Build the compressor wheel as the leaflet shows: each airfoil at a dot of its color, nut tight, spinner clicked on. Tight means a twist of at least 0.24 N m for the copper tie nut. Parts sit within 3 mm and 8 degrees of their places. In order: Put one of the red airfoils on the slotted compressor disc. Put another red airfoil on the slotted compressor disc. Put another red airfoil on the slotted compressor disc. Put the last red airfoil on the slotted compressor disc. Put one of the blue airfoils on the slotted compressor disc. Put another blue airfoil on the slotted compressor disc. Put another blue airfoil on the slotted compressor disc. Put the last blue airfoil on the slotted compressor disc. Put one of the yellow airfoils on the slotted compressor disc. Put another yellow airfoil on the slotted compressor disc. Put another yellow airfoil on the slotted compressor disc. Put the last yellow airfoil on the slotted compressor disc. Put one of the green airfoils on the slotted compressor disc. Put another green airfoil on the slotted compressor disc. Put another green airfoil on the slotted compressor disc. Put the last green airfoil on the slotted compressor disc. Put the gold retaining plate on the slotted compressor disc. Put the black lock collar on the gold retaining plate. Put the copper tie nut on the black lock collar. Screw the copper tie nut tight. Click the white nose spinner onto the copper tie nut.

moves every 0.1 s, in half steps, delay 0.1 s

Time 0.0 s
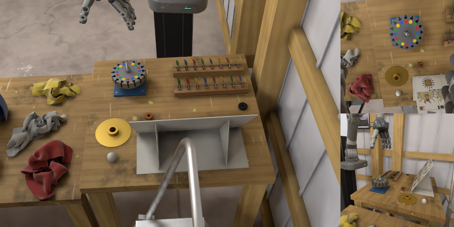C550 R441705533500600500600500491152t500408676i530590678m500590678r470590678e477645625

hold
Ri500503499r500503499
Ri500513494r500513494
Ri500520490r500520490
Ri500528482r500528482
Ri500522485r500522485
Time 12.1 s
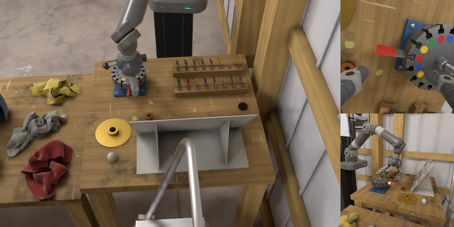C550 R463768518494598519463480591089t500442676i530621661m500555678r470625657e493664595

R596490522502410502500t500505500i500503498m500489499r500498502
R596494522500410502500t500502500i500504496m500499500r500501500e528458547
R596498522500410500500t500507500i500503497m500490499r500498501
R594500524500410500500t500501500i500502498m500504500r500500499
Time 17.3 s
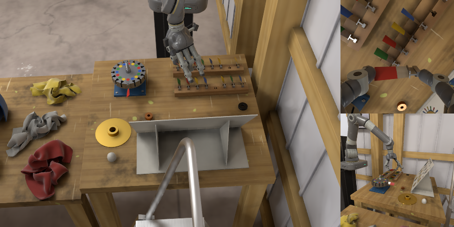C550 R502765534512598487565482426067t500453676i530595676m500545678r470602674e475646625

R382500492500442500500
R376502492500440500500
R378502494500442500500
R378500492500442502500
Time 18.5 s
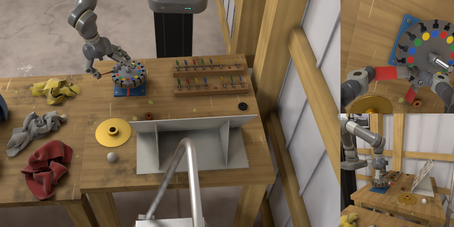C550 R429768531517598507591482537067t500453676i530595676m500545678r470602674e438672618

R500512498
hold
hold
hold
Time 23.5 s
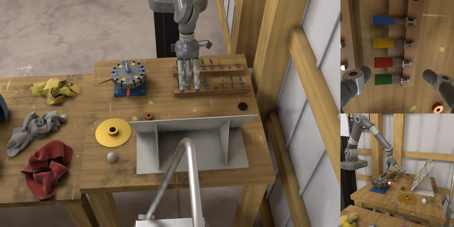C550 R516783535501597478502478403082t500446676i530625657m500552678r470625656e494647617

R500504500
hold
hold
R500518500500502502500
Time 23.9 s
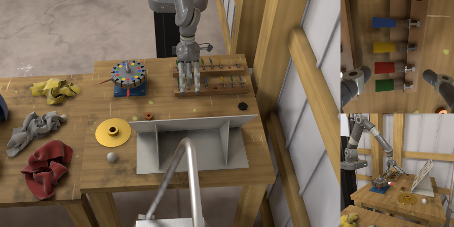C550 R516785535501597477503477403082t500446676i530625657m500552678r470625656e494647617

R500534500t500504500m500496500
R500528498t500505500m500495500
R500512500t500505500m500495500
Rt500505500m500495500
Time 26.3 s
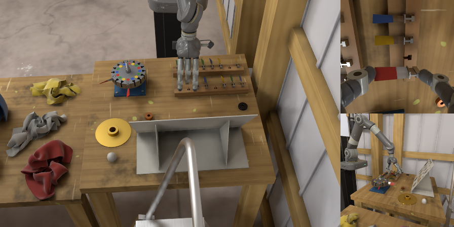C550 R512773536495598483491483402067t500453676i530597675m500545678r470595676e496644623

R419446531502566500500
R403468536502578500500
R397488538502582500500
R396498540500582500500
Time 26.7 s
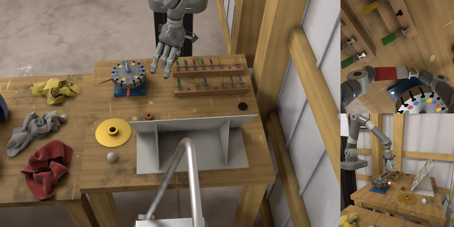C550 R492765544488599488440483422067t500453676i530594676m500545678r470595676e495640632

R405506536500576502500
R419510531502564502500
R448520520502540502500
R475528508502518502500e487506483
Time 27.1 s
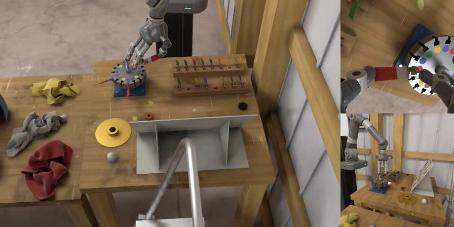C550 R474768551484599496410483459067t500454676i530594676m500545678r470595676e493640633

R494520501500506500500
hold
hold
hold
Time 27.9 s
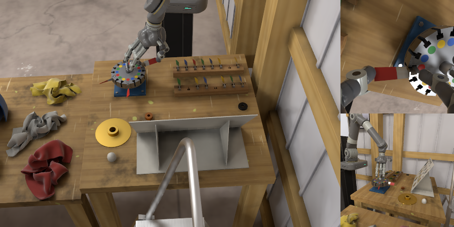C550 R474773551482598495410482459067t500454676i530594676m500545678r470595676e492641629

R500512500
hold
hold
hold
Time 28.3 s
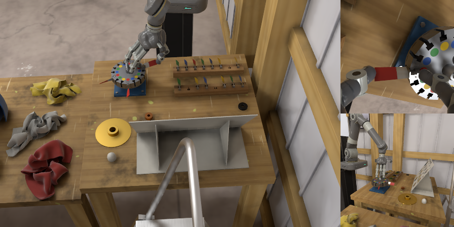C550 R474775551482598496410482459070t500453676i530594676m500546678r470595676e492642628

Rt500506499m500490498
Rt500499500m500499500
Rt500498500m500501500
Rt500497500m500502500
Rt500487500i500531481m500498499r500529481
Rt500492500i500527484m500494499r500526484
Rt500499500i500514492m500487498r500514492
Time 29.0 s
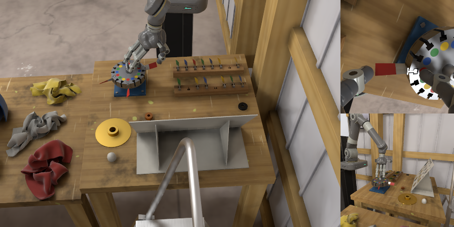C550 R474775551482598495410482459075t500444676i530618662m500543677r470618662e492641628

Rt500490500i500509492m500505500r500510492
Rt500499500m500509501r500506495
Rt500504500
Rt500501500i500502499m500498500r500501499
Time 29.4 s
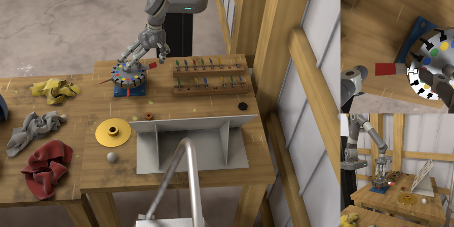C550 R474775551482598495410482459083t500442676i530623658m500549678r470624658e492641628

Rt500502500i500501499m500502500r500501499
Rt500502500m500499500
Rt500504500m500503500
Ri500504496
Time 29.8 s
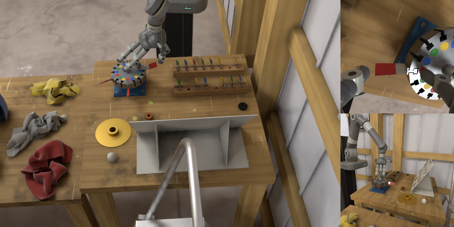C550 R474775551482598495410482459079t500445676i530620661m500548678r470624657e492641628

R502490502t500501500i500505496m500504500
R508472503500498500500
R523464508500488500500i500504496
R547470514498470500500i500501499
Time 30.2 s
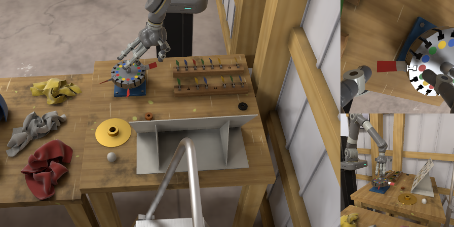C550 R476770552482598495412482456081t500446676i530624657m500552678r470625657e493640633

R572480522498452502500
R592486528498436502500
R604492531498430502500
R606498531496428500500
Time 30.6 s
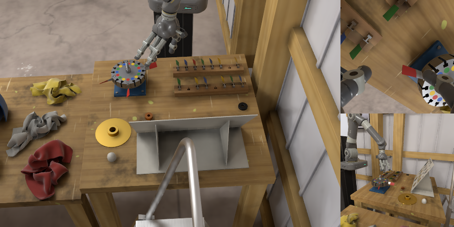C550 R496766557485598485441479422082t500446676i530625657m500552678r470625657e498636644

R602512531496430498500
R596532528498434498500
R584550523498442498500
R571564520498452498500
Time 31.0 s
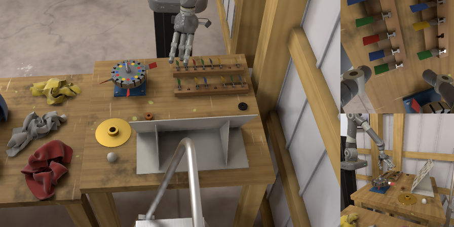C550 R519774564496597477491477403082t500446676i530625657m500552678r470625657e500636646

R549564514498466498500
R525554508500482498500
R510538503
R502516502500500498500
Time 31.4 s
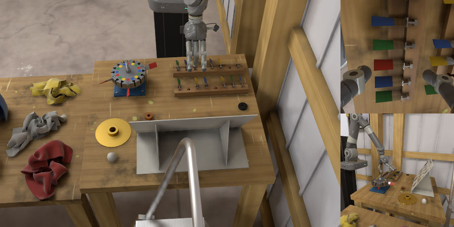C550 R524784565499597477503477403082t500446676i530625657m500552678r470625657e502638636

hold
R500500500
hold
hold
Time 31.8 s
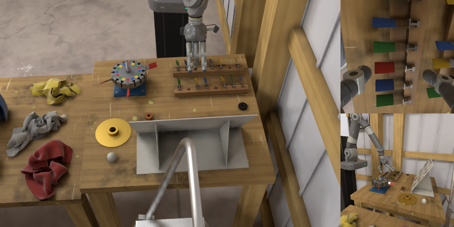C550 R525785565500597477503477403082t500446676i530625657m500552678r470625657e501638636

hold
R498518500500500498500
R498534500500502498500t500504500m500496500
R498528498t500505500m500495500
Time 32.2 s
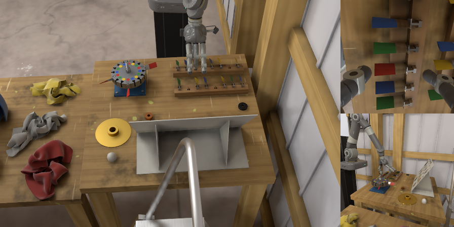C550 R524789565501597477502477403079t500447676i530625657m500550678r470625657e502640633

R500512500m500495500
Rt500505500m500495500
Rt500505500m500495500
Rt500505500m500499500
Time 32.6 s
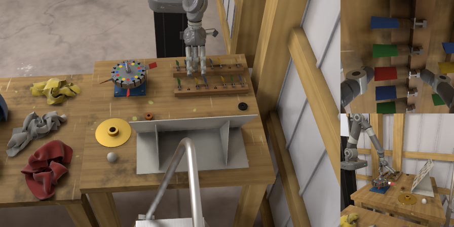C550 R524790565501597477502477403072t500452676i530625657m500548678r470625657e502640631

Rt500502500m500497500
Rt500505499i500497503m500491499r500496504
Ri500495505m500490499r500493506
Rt500507499i500493506m500489499r500493506
Rt500508499i500494505m500488499r500494505
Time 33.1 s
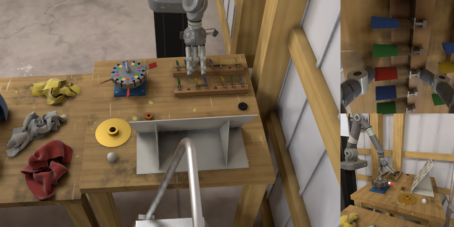C550 R524790565501597477502477403069t500453676i530619662m500546678r470619662e503640631

Rt500509499i500496503m500487498r500493505
Rt500510499i500497502m500485498r500493505
R500500500502500500500i500498501m500484498r500493505
R498496498506500500500t500511498i500499501m500483497r500492505
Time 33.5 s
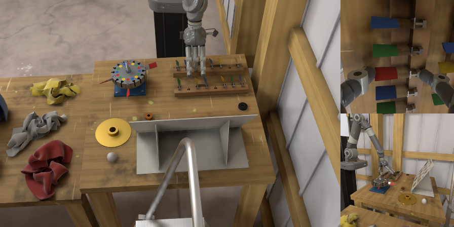C550 R524790565501597477502477403068t500454676i530611668m500546678r470613667e502640631

R498492498508500501500t500512498i500501500m500481497r500492505
R500494498506500499500t500513498i500501499m500480497r500493504
R500496500i500499500r500493504
R500496500i500496502r500494503
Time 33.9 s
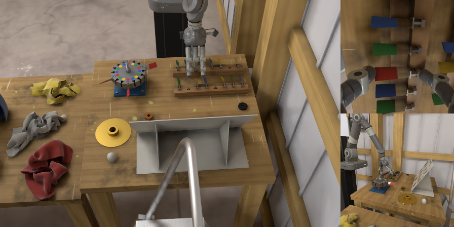C550 R524789565501598481501481402068t500454676i530609669m500545678r470604672e500640631

R500496500i500494504r500495503
R500494500i500493504r500496502
R498492500
R498484500
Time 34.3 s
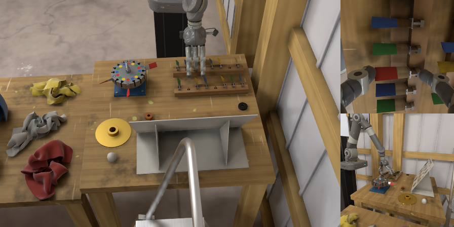C550 R524788565501598481501481402068t500454676i530603673m500545678r470598675e500640632

R500472500i500497501r500498500
R496454500
R484442501i500497501r500498501
R456436500i500496502
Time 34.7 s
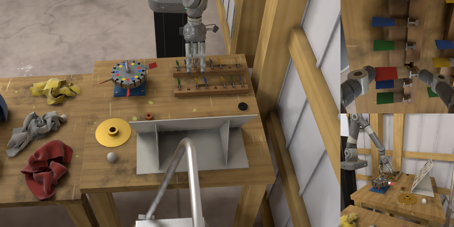C550 R523780565501598481502481402068t500454676i530599675m500545678r470595676e499637641

R428438500
R408448500
R394458501
R384474500502500502500
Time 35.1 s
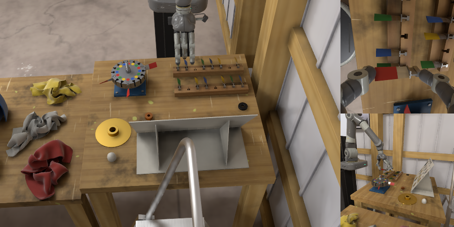C550 R506767565501598481501481402068t500454676i530595676m500545678r470595677e498635654

R382490500
R382498500
R379500502
R379502502
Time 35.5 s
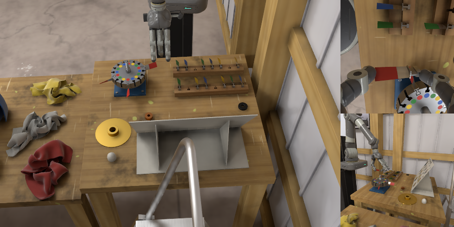C550 R480765565501598481502481402068t500454676i530595676m500546678r470595677e495635653

R384504500
R396508501
R412510501
R442520501
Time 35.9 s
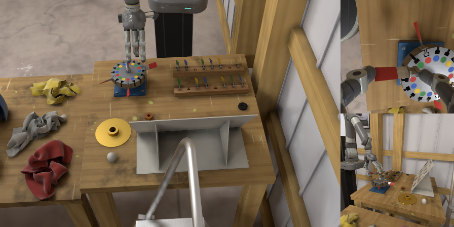C550 R454766566501598481502481402068t500454676i530595676m500546678r470596676e488636647

R472526500
R494518499
hold
hold
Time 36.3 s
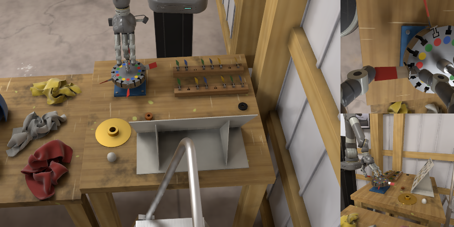C550 R450770566501598481502481402068t500453676i530595676m500545678r470595677e485637644

hold
R502508500
R502516500
R500520500
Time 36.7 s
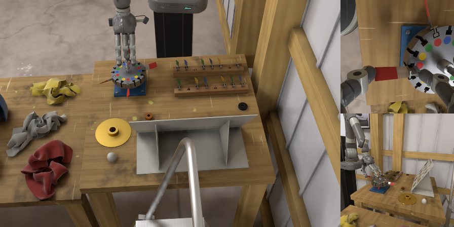C550 R450771566500598481502481402068t500454676i530595676m500545678r470595677e484638643

R500520500
hold
hold
hold
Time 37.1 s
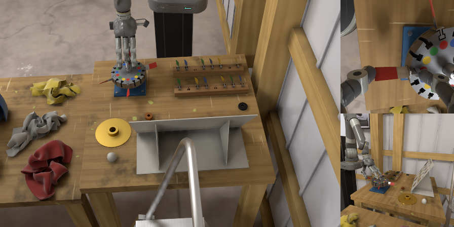C550 R450775566500598481502481402068t500454676i530595676m500545678r470595677e483638642

R500500500
Rt500509499m500485498
Rt500503500m500495500
Rt500499500m500501500
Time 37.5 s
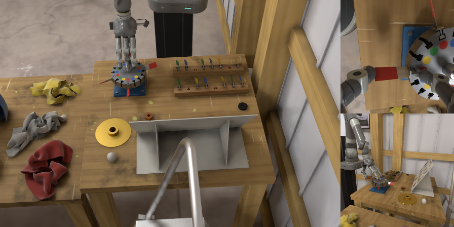C550 R450775566500598481502481402068t500454676i530595676m500545678r470595677e483638642

Rt500498500m500502500
Rt500497500m500503500
Rt500496500m500503500
Rt500488500i500529481m500497499r500529481
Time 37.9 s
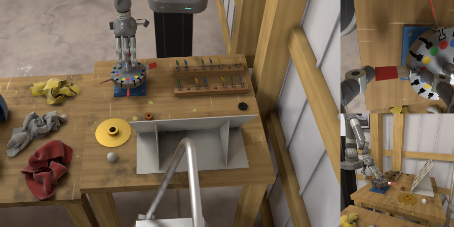C550 R450775566500598481502481402073t500452676i530595676m500548679r470595677e483638642

Rt500494500i500523486m500489498r500524485
Rt500486500i500524483m500501500r500525483
Rt500497499
Rt500499500
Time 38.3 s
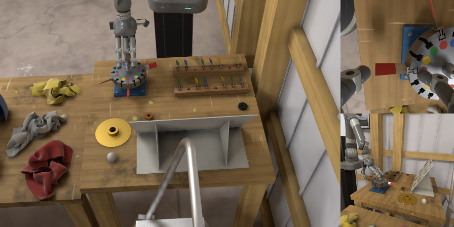C550 R450775566500598481502481402080t500441677i530620661m500544678r470621660e483638642

Rt500508500
Rt500501500m500496499r500499500
Rt500504500i500495505m500489499r500496503
Rt500504500i500501500m500501500r500501499
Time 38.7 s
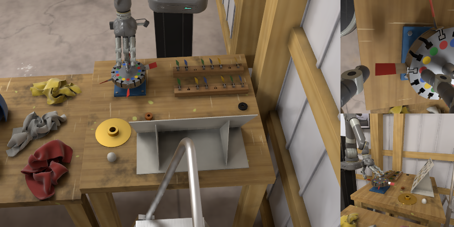C550 R450775566500598481502481402080t500443676i530624657m500547678r470623658e483638642

Rm500505500
hold
Ri500502498
hold
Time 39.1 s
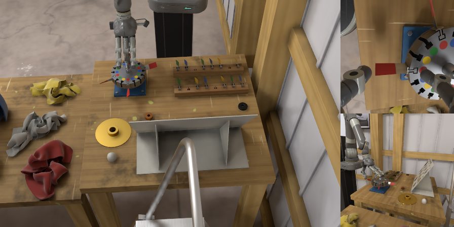C550 R450775566500598481502481402079t500447676i530623659m500550678r470625657e483638642

hold
R502482502t500498499m500502500
R510464505
R536464505m500502500
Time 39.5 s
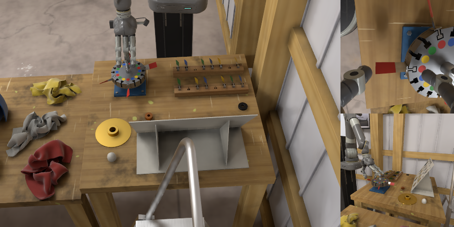C550 R451771566500598481502481402081t500446676i530623659m500551678r470625657e485637645

R564478503t500499500
R590486500500500500500
R608488499498500500500
R616492500
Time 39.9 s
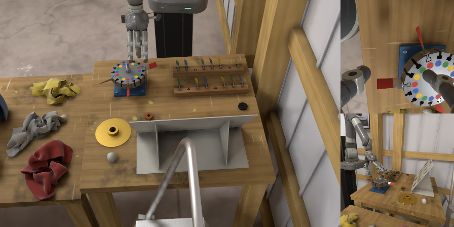C550 R470767566500598480502480402083t500445676i530623659m500552678r470625657e493635652

R616496500
R616500500498498498500
R616500500
R618500502
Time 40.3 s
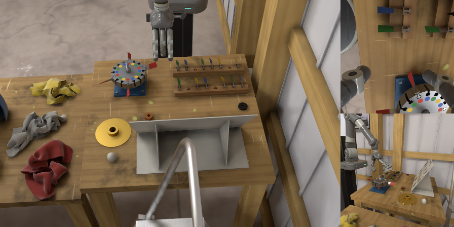C550 R496766566500598479502479402083t500445676i530623659m500552678r470625657e498634656

R616500500498500498500
R614504500
R614512500498498498500
R608528499498498500500
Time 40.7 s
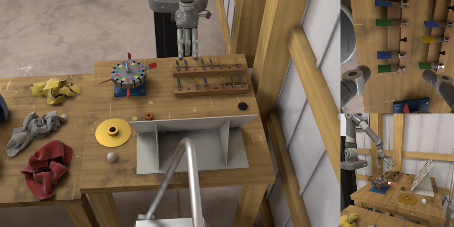C550 R525768566500598478503478403083t500445676i530623659m500552678r470625657e501635653

R598544498
R588554499498500498500
R572558500e514520427
R546554502
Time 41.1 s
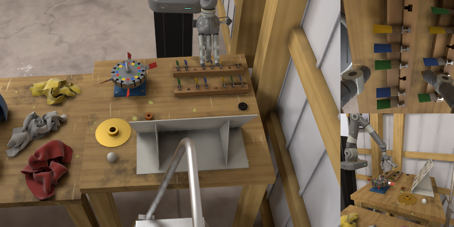C550 R541779566500597477503477403083t500445676i530623659m500552678r470625657e504638637

R520542500
R506524500
hold
hold
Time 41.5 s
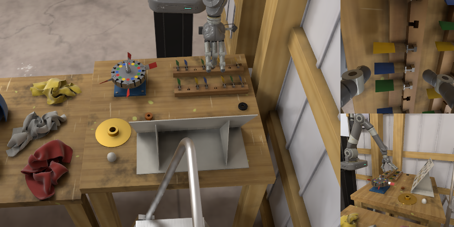C550 R544785566500597477502477403083t500445676i530623659m500552678r470625657e506641631

hold
hold
hold
R498520500
R498536500t500504500i500502498m500496500
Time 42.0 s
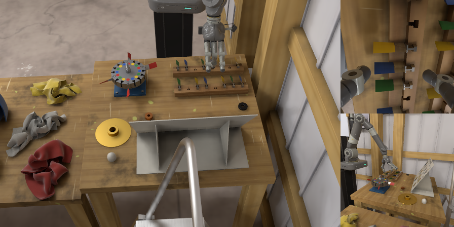C550 R544785566501597477502477403083t500445676i530623659m500552678r470625657e506641630

R498528500t500505500m500495500
R500510500498502500500t500505500m500495500
Rt500505500m500495500
R500500500500500500500t500505500m500495500
